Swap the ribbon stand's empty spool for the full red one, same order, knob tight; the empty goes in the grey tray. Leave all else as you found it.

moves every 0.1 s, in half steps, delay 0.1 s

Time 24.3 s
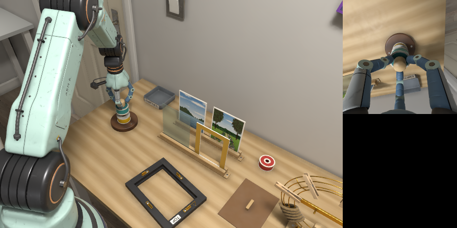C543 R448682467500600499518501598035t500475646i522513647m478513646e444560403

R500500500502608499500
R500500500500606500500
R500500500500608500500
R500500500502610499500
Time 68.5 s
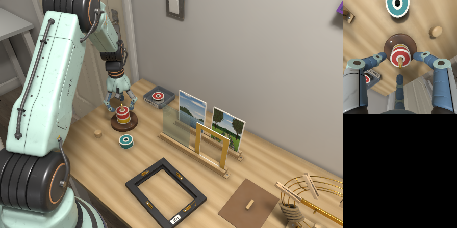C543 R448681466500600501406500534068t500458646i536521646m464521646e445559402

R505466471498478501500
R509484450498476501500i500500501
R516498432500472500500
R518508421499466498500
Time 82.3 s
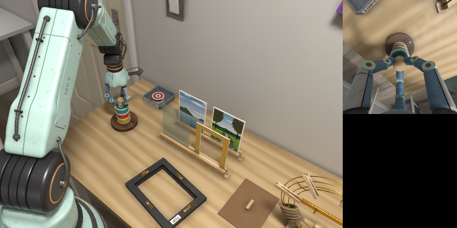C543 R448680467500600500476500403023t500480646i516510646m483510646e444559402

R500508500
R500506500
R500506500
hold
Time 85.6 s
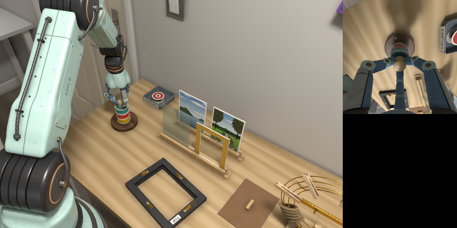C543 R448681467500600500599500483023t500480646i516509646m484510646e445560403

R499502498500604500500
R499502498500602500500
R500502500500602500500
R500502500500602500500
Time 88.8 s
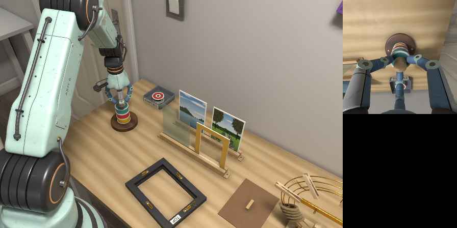C543 R448682467500600500456500590036t500474646i523513646m478513646e444560403

R500500500498398501500
R500500500500398500500
R500500500500398500500
R500500500500398500500
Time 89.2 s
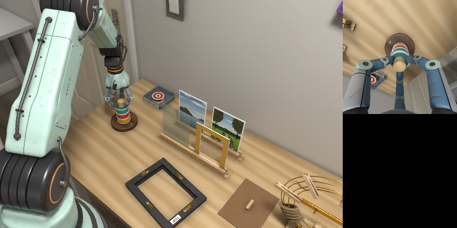C543 R448682467500600500406500533036t500474646i523513646m478513646e444560403

R500500500500398500500
R500500500498404501500
R500500500498442501500
R500500500500480500500
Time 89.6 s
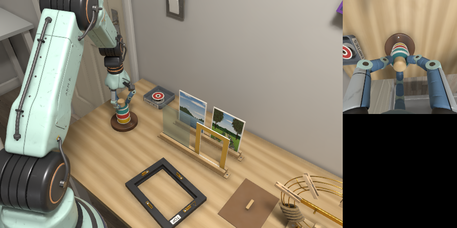C543 R448682467500600499407500463036t500474646i523513646m478513646e444560403

hold
R500500500
Rt500504500i496498500m504498500
R500500500500504500500
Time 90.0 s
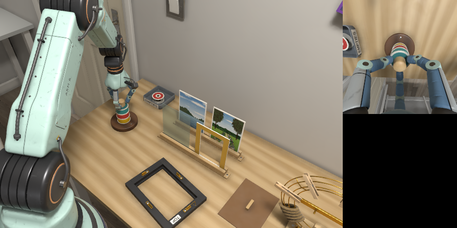C543 R448682467500600500408500460034t500475646i522513646m478512646e444560403

R500500500500508500500i496498500
R500500500500510500500t500504500i496497500m504498500
R500500500500514500500t500499500i496497500m504498500
R500500500500530500500t500500499i499499500m501499500
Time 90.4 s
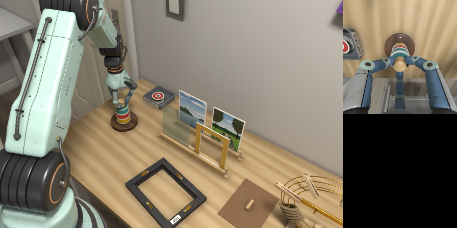C543 R448682467500600500406500467027t500478647i519510647m482511647e444560403

R500500500502550499500t500507497i491495495m508495495
R500500500502574499500t500514494i483491490m516490490
R500500500500592500500t500517493i478489487m521487487
R500500500500600500500i479489488
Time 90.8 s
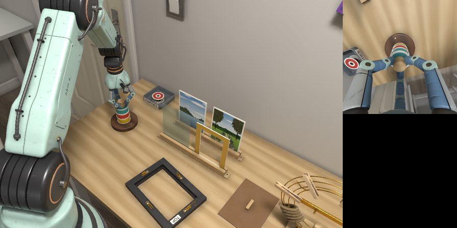C543 R448682467500600500402500520024t500480645i517509646m483511646e444560403

R500500500500602500500t500515493
R500500500500602500500
R500500500500602500500
R500500500502602499500
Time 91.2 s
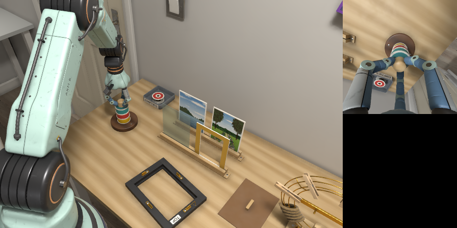C543 R448682467500600499444500583024t500480645i517509646m483511646e444560403

R500500500502602499500
R500500500500600500500
R500500500500602500500
R500500500502602499500
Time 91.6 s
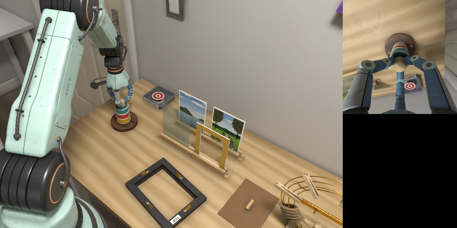C543 R448682467500600499519501598024t500480645i517509646m483511646e444561403

R500500500502602499500
R500500500500600500500
R500500500500602500500
R500500500502604499500
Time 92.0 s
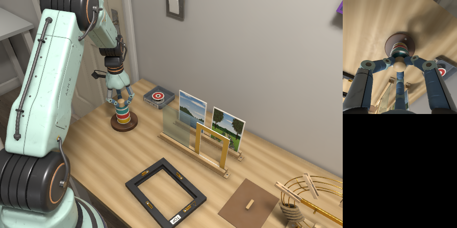C543 R448682467500600499583501556024t500480645i517509646m483511646e445561404

R499498498502602499500
R499500498502602499500
R500500500500602500500
R500498500500602500500
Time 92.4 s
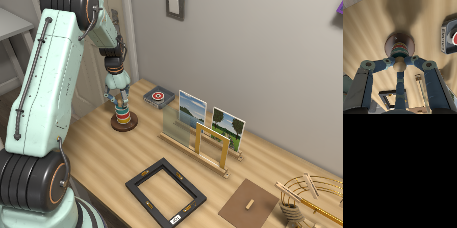C543 R448682467500600500599500483024t500480645i517509646m483511646e445560403

R500500500500602500500
R500500500502602499500i479490488m519487488
R500500500502604499500
R500500500500602500500
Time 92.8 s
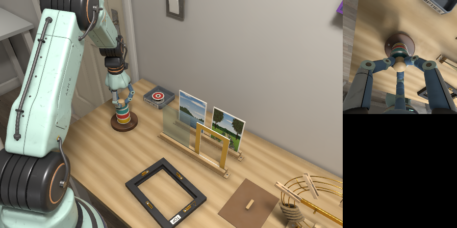C543 R448682467500600501557501418024t500480645i517509646m483511646e445560403

R500500500500594500500
R498500501499558498500
R498500501499520498500
hold
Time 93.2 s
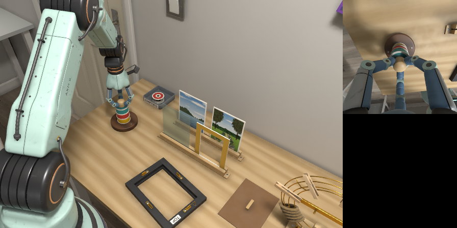C543 R448682467500600500516500401024t500480645i517510646m483511646e444560403

hold
R500498500500496500500t500511495i484492492m515490492
R500498500500494500500t500504499i494497498m505497498
R500500500500490500500t500499500i501500500m499501500
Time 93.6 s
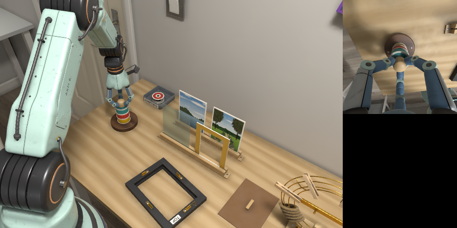C543 R448682467500600500518500402024t500480645i517510646m483511646e444560403

R500500500500484500500t500497500i503501500m498502500
R499500498498468501500
R499500498498450501500
R500500500500428500500m499500500
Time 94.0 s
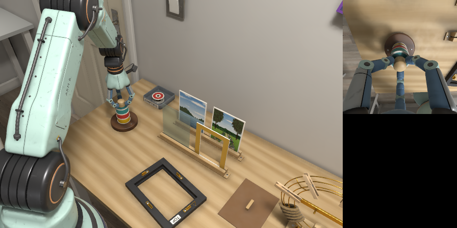C543 R448682467500600500541500409030t500477646i520511646m481513646e444560403

R500500500500408500500
R500500500500400500500
R500500500498398501500t500499500i502501500m499500500
R500500500498396501500
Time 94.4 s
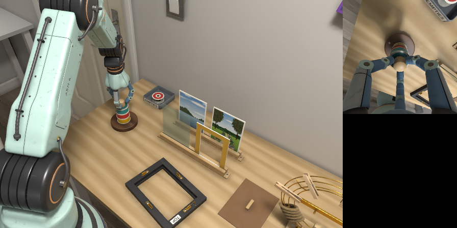C543 R448682467500600500595500470032t500476645i521512646m480513646e444560403

R500502500501398502500t500498501i502501500m498500500
R500500500501400502500i501501500
R500500500500398500500
R501500502500398500500t500499500
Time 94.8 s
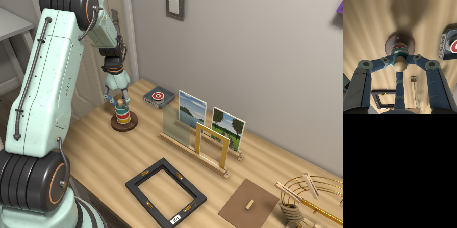C543 R448682467500600500593500536035t500475646i522512646m478513646e444560403

R500500500498398501500
R500500500498398501500
R500500500500398500500
R500500500500398500500
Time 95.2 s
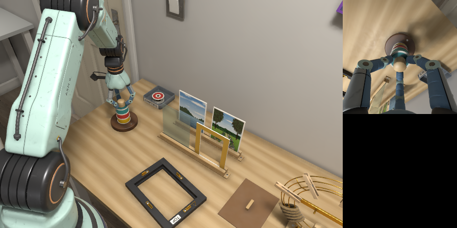C543 R448682467500600500542500591035t500474646i522513646m478513646e445560403

R500500500500398500500
R500500500500398500500
R500500500500398500500
R500500500500398500500
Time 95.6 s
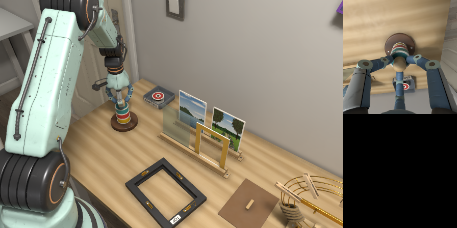C543 R448682467500600500465500594035t500474646i522513646m478513646e445560403

R500500500500398500500
R500500500500398500500
R500500500500400500500
R500500500499398498500
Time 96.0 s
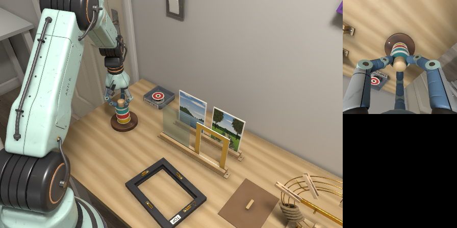C543 R448682467500600500410499543035t500474646i522513646m478513646e445560403

R500500500499398498500
R500500500498396501500
R500500500498404501500
R500500500500442500500
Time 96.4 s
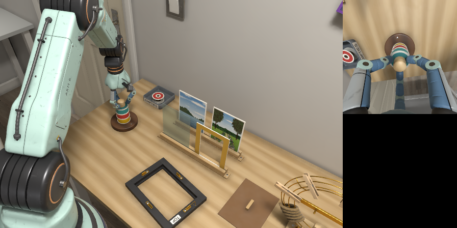C543 R448682467500600499405500468035t500474646i522513646m478513646e445560403

hold
hold
hold
R500500500500504500500t500504500i496498500m504498500
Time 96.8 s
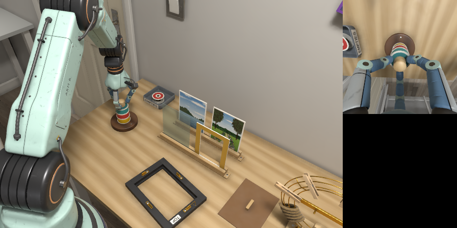C543 R448682467500600500408500461035t500474646i522513646m478513646e444560403

R500500500500506500500
R500500500500510500500t500504500
R500500500500516500500t500504500i496498500m504498500
R500500500500530500500t500499500i501500500m501499500
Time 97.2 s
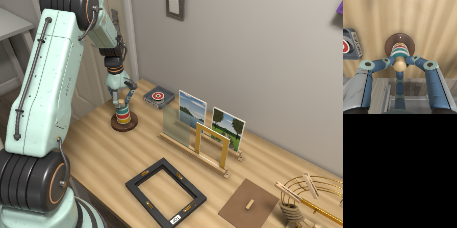C543 R448682467500600500405500468028t500478647i519511647m481511647e444560403

R500500500500550500500t500505498i492496497m507495497
R500500500500574500500t500512495i484492492m515490492
R500500500502592499500t500517492i478488487m520487487
R502500499502600499500i480489488
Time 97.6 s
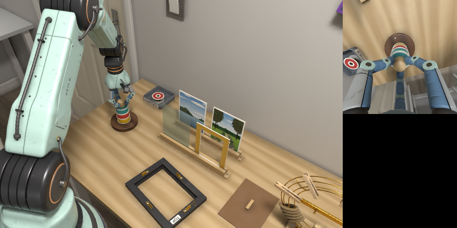C543 R448682467500600500402500520024t500480646i517510646m483510646e444560403

R500500500500602500500
R500500500500602500500
R500500500500602500500
R500500500500602500500i480490489
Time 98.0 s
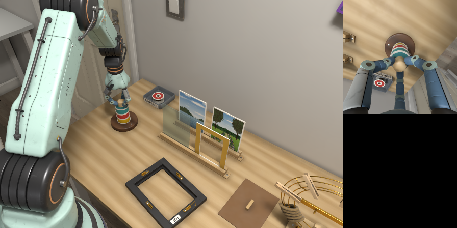C543 R448682467500600500453500588024t500480646i517509646m483510646e444560403

R502500499500602500500
R500500500502602499500
R499500498502602499500
R499500498500602500500
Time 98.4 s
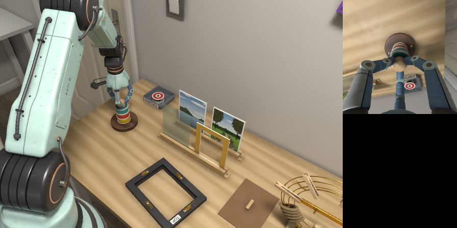C543 R448682467500600500519500598024t500480646i517510646m483510646e444560403

R500500500500602500500
R500500500500600500500
R500500500500602500500
R500500500502602499500
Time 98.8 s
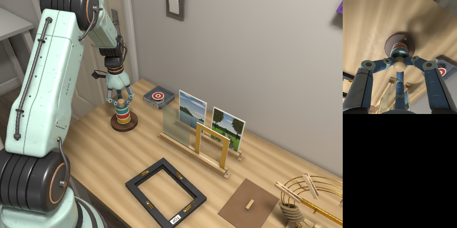C543 R448682467500600500582500557024t500480646i517510646m483510646e445561403

R499500498502602499500
R499500498500602500500
R500500500500600500500
R500500500500602500500
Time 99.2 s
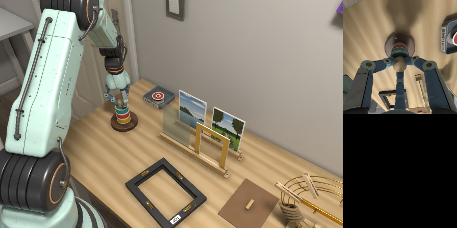C543 R448682467500600500598500482024t500480646i517510646m483510646e445560403

R499500498500602500500
R500500500500604500500
R500500500500602500500m519486488
R500500500502602499500
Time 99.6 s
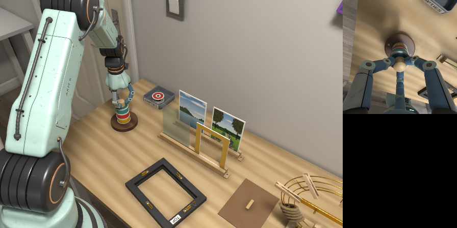C543 R448682467499600500558500418024t500480646i517510646m483510646e445560403

R500500500499596498500
R498500501500558500500
R500500500500520500500
hold
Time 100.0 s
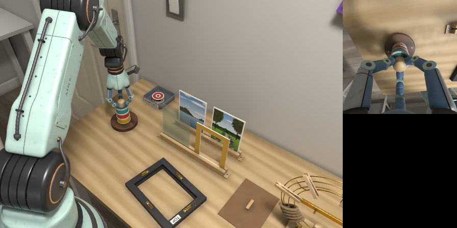C543 R448682467500600500516500401024t500480646i517510646m483510646e445560403

hold
R500500500500498500500t500508497i490495495m510493495
R500500500500494500500t500499500i499500500m501500500
R498500501500490500500t500498500i502501500m498501500
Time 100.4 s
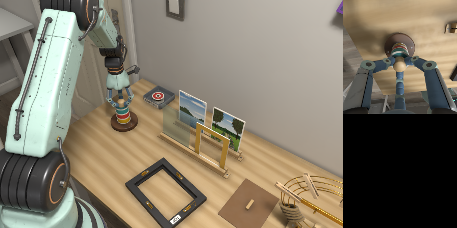C543 R448682467500600500518500402025t500479646i517510646m482510646e445560403

R498500501500484500500t500497500i503501500m498502500
R500500500500468500500
R500500500500450500500m499501500
R500500500500428500500i501501500m498501500
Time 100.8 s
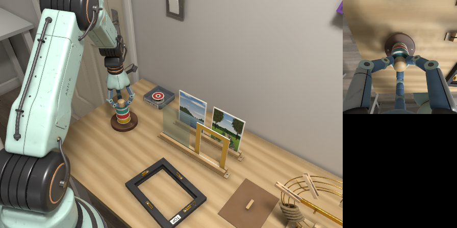C543 R448682467500600500541500409031t500476646i520512646m480512646e445560403

R500500500500408500500t500499500i502501500
R500500500500400500500
R500500500498398501500t500498500m499500500
R500500500498398501500m499500500
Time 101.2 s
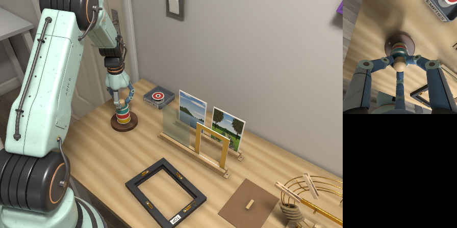C543 R448682467500600500591500460034t500475646i522512646m479513646e444560403

R500500500500398500500t500499501i501501501
R500500500500398500500
R500500500500398500500
R500500500500398500500
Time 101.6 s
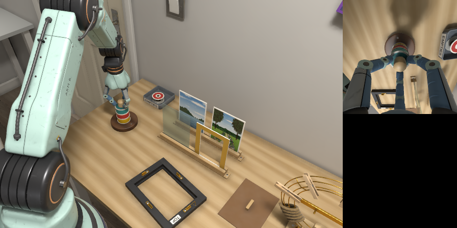C543 R448682467500600500593500536036t500474647i523513647m478513646e444560403

R500500500498398501500
R500500500498396501500
R500500500500398500500
R500500500500398500500
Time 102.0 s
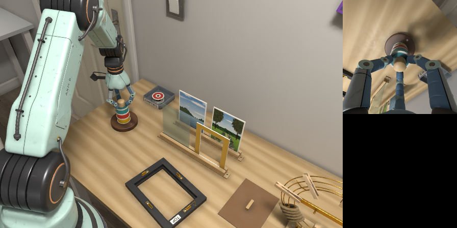C543 R448682467500600500533500594036t500474647i523513647m478513646e444560403

R500500500500398500500
R500500500500396500500
R500500500498398501500
R500500500498398501500
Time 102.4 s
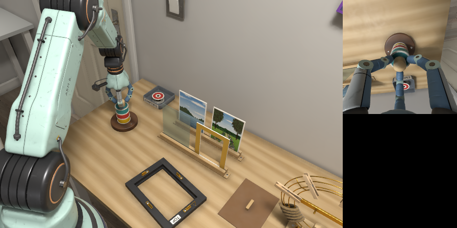C543 R448682467500600500466500594036t500474647i523513647m478513646e445560403

R500500500500396500500
R500500500500398500500
R500500500500398500500
R500500500500398500500
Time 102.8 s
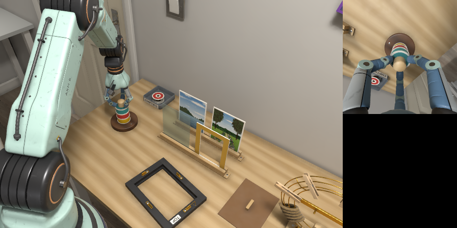C543 R448682467500600500409500542036t500474647i523513647m478513646e445560403

R500500500500400500500
R500500500500398500500
R500500500500406500500
R500500500500442500500
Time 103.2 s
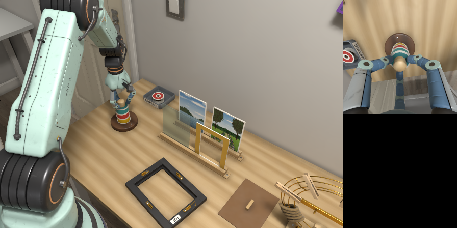C543 R448682467500600500405500469036t500474647i523513647m478513646e445560403

R500500500500480500500
hold
hold
R499500498500504500500t500506500i495497500m504498501
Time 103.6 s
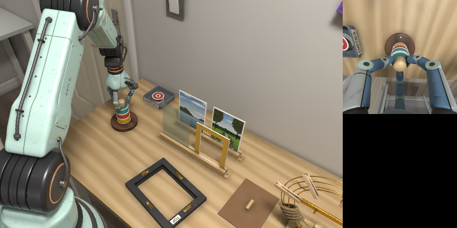C543 R448682467500600500408500460036t500474647i523513647m478513646e445560403

R499500498500506500500
R500500500500510500500t500506500i495497500m504498500
R500500500499516498500t500501499i495497499m505497499
R500500500499530498500t500502499i499499499m502499499
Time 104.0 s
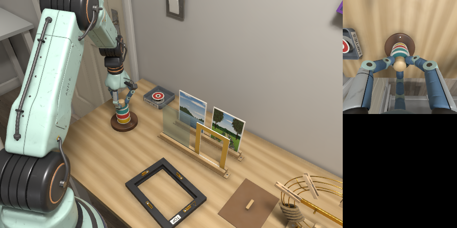C543 R448682467500600500405500468027t500478647i518511647m481511647e444560403

R500500500500550500500t500513494i485491492m515491492
R500500500500572500500t500524488i473485482m527484482
R500500500502588499500t500531482i465481473m534479473
R500500500502596499500
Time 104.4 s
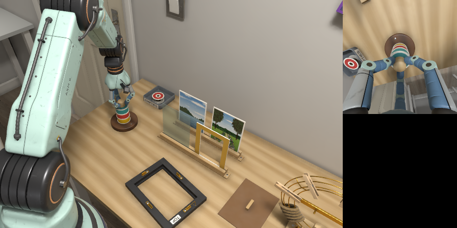C543 R448682467500600500402500519023t500481646i517509646m484511646e444560403

R499498498500596500500m533478474
R500498500500598500500
R500500500500598500500i466482474
R500500500502598499500
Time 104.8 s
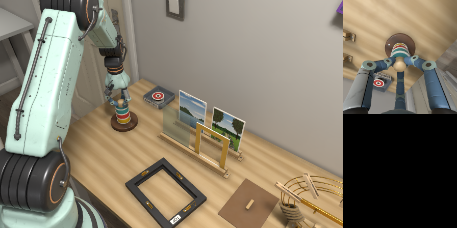C543 R448682467500600500441501580023t500481646i517509646m484511646e444561403

R500498500502598499500
R500498500500598500500
R500500500501598502500
R500500500502598499500i465483474m532477473
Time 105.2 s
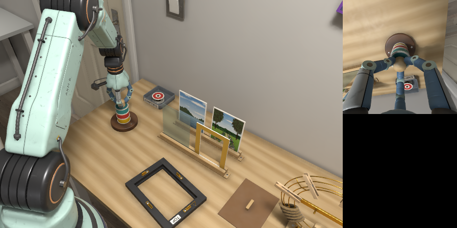C543 R448682467500600500512500599023t500481646i517509646m484511646e445560403

R500498500502596499500
R500498500500598500500
R500500500500596500500
R500500500502584499500
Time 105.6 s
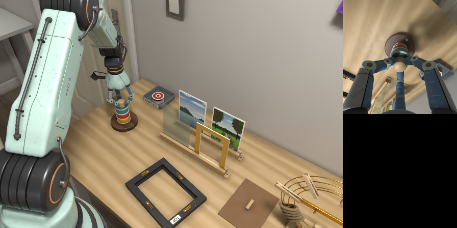C543 R448682467500600500575500566023t500481646i517509646m483511646e444561403

R499498498502568499500
R499498498500552500500
R500500500500542500500
R502500499500538500500
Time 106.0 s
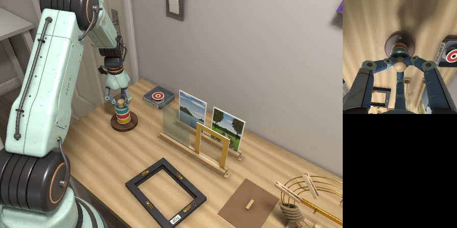C543 R448682467500600500596500528023t500481646i517509646m483511646e444560403

R500498497500536500500
R499498498500536500500
R500500500500536500500
R500500500500536500500
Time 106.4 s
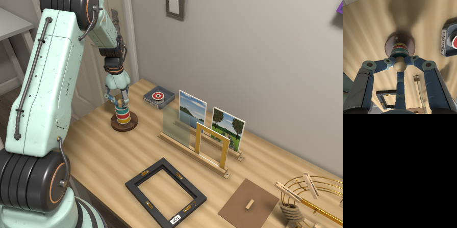C543 R448682467500600500600500501023t500481646i517509646m484512646e445560403

R499498498500536500500t500528483i464484473m531475473
R500498500499526498500
R500500500499518498500
R499498498500514500500
